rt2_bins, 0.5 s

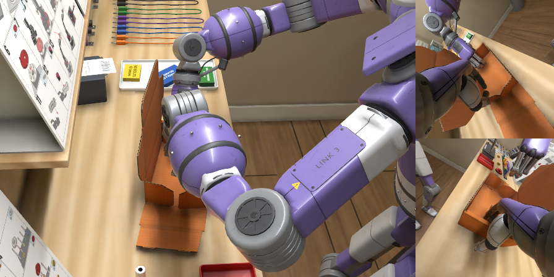R 474 -99 20, -1 -8 -100, -13 99 -7, 65, tips 15 6 125, 21 87 125, 4 87 125, -12 87 121. L 445 103 102, 19 17 -97, -15 98 14, 0, tips 18 -35 112, 18 -58 116, 6 -42 75, -10 -40 64. Base. Camera 176 978 909, 18 -76 -62, -97 -26 4

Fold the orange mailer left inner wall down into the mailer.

0 128 128 128 128 128 128 71 128 128 128 128 128 128 128 128 128 128 128 128 128 128 128 128 128 128 0 125 156 130 131 102 128 127 82 154 126 76 167 128 128 128
